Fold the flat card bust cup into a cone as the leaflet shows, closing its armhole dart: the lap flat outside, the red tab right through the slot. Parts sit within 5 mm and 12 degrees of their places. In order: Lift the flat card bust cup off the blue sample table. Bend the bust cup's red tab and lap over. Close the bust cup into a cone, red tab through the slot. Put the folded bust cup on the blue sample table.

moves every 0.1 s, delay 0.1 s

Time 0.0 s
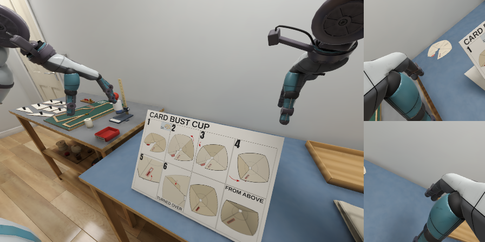C528 R578538343500600500557500582119t521486652i530630654m506630655e636515236 L419540361500600500443501418119t521514652i530370654m506370654e337562289

hold
R500498500e500504502 L500498500
R500493500e499508506 L500494500e503500505
R500487499e498509508 L500487500e505497507
R500481499e496504508 L500481500e505491508
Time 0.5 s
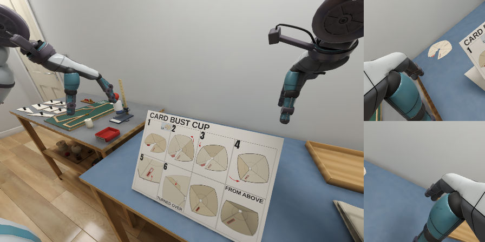C528 R578537343500600500557500582119t521486652i530630654m506630655e636520238 L419540362501600500443501418119t521514652i530370654m506370654e338564291

R499476499e495499508 L500476499e504485507
R499472500e494495508 L500472499500500500500e504482509
R500471500500500499500e493492508 L500471500e504480509
R500475500e494491506 L500475500e503482506
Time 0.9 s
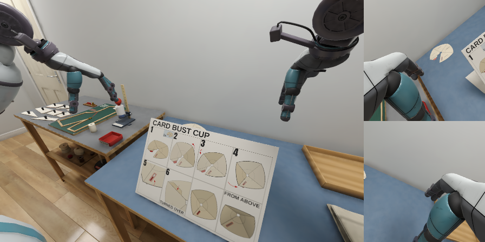C528 R579535345500600500557500582119t521486652i530630654m506630655e635528243 L420538364501600501443501418119t521514652i530370654m506370654e341566297

R500478500e495489504 L500478500e502482504
R500479500e496488502 L500479500e502483503
R500478500e496488503 L500477500e502481503
R500476500e495486503 L500476500501500500500e502480503
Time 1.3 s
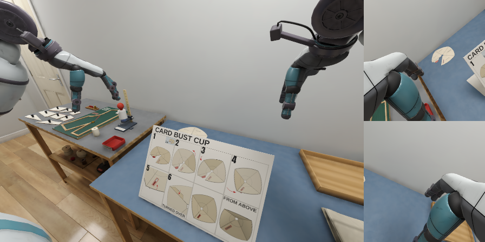C528 R580535346501600500556499583119t521486652i530630654m506630655e634532247 L422538365501600501443501418119t521514652i530370654m506370654e344567301

R500476501e495486503 L500477500e502480503
R500478500e495487503 L500477500e502481503
R500476500e495486502 L500476500e502479504
R500479500e496487501 L500478500e502481502
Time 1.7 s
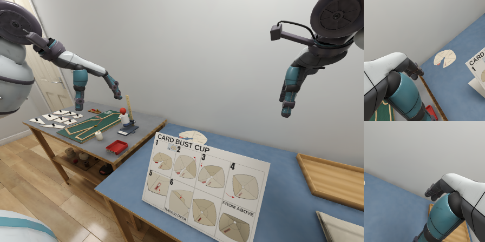C528 R582535348501600500556499583119t521486652i530630654m506630655e634536250 L423537367501600501443502418119t521514652i530370654m506370654e346569304

R500478500e495487502 L500478500e502481502
R500478500e494487502 L500477500e502480502
R500477500e493487503 L500476500e502479503
R500480501e493491503 L500480500e503482503
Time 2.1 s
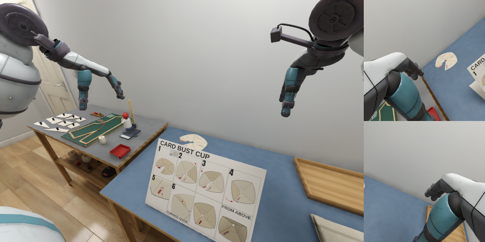C528 R584536351501600500556499583119t521486652i530630654m506630655e633541253 L424538370501600501443502418119t521514652i530370654m506370654e348571307

R500485501e493495502 L501485501e503486502
Re493500501 L501491501499500500500e503491500
R500500501e494507503 L501497501e503497501
Le502501501
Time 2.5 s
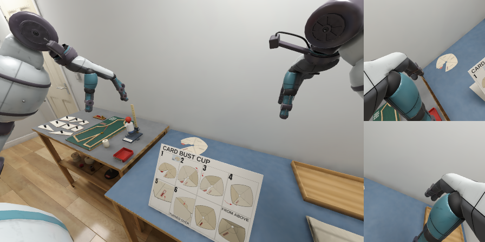C528 R585540354500600501557499583119t521486652i530630654m506630655e632549257 L426542373501600500443501418119t521514652i530370654m506370654e351575310

hold
R500496500500500500500
R500498499
hold
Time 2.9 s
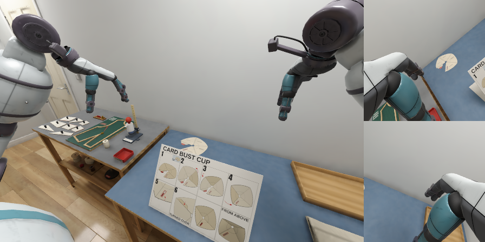C528 R585540354500600500557500583119t521486652i530630654m506630655e631549257 L426542372501600500443501418119t521514652i530370654m506370654e351575310

B500501500
B500503500
B500505501
B501508502
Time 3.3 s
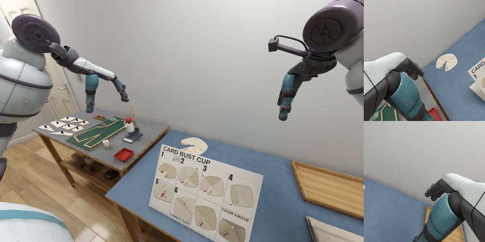C528 R585540354500600500557500582119t521486652i530630654m506630655e631549257 L426542372501600500443501418119t521514652i530370654m506370654e351575310

B501510502
B501512502
B501514502
B501517503
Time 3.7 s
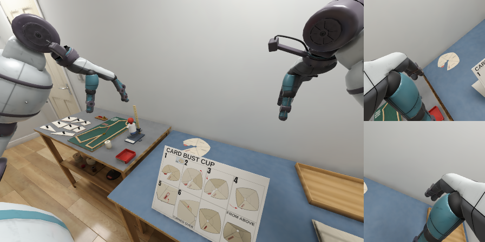C528 R585540354500600500556500583119t521486652i530630654m506630655e631549257 L426542372501600500443501418119t521514652i530370654m506370654e351575310

B502519503
B502521503
B502523503
B502525504
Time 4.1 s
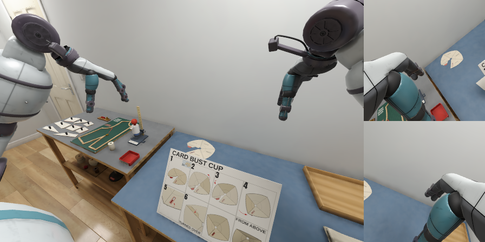C528 R585540353500600500556500583119t521486652i530630654m506630655e631549257 L426542372501600500443501418119t521514652i530370654m506370654e351575310

B502526504
B502528505
B502530505
B502532505
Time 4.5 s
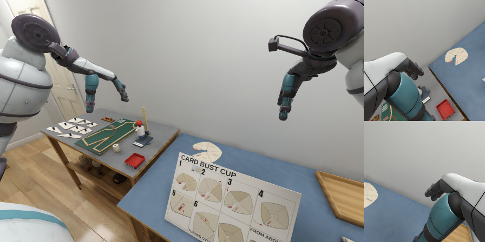C528 R585540354500600500556500583119t521486652i530630654m506630655e631549257 L426542372501600500443501418119t521514652i530370654m506370654e351575311

B502533505
B503535506
B503536506
B503537506
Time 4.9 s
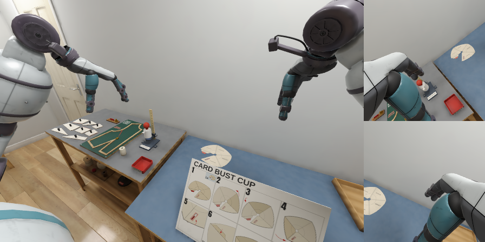C528 R585540354500600500556500583119t521486652i530630654m506630655e631549257 L426542372501600500443501418119t521514652i530370654m506370654e351575311

B503538506
B503539506
B503540506
B503541507
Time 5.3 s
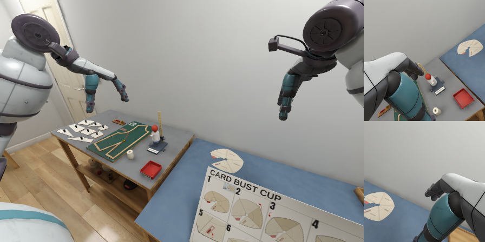C528 R585540353500600500556500583119t521486652i530630654m506630655e631549257 L426542372501600500443501418119t521514652i530370654m506370654e351575310

B503542507
B503542507
B503543507
B503543507
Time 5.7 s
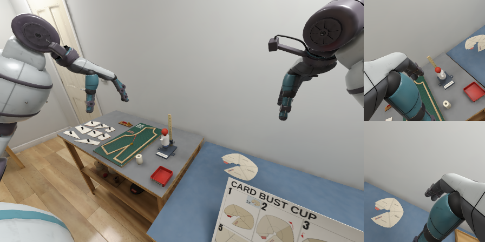C528 R585540353500600500556500583119t521486652i530630654m506630655e631549257 L426542372501600500443501418119t521514652i530370654m506370654e351575310

B503543507
B503543507
B503543507
B504543507
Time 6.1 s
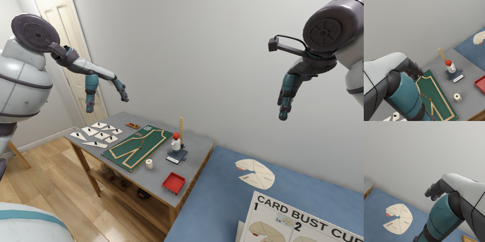C528 R585540353500600500556500583119t521486652i530630654m506630655e631549257 L426542372501600500443501418119t521514652i530370654m506370654e351575310

B504543507
B503542507
B503542506
B503541506
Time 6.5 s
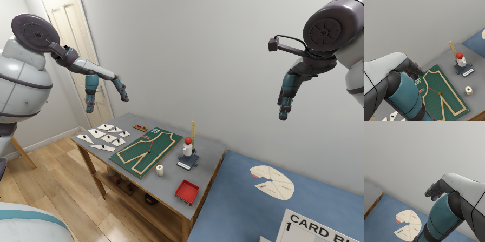C528 R585540353500600500556500583119t521486652i530630654m506630655e631549257 L426542372501600500443501418119t521514652i530370654m506370654e351575310

B503540506
B503539507
B503538506
B503537506
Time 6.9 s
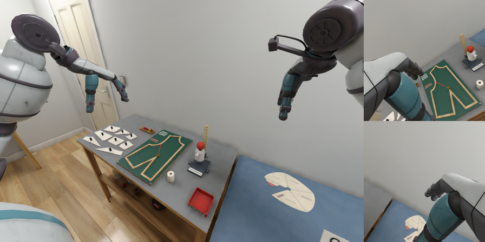C528 R585540353500600500556500583119t521486652i530630654m506630655e631549257 L426542372501600500443501418119t521514652i530370654m506370654e351575310

B502536506
B502535506
B503533505
B503531505
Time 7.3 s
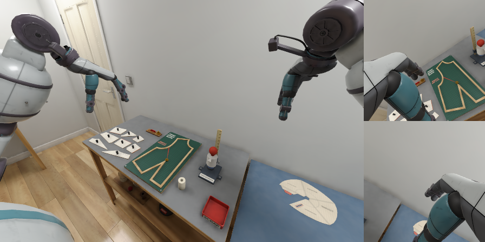C528 R585540353500600500557500583119t521486652i530630654m506630655e632549257 L426542372501600500443501418119t521514652i530370654m506370654e352575310

B502530505
B502528505
B502527504
B502525504
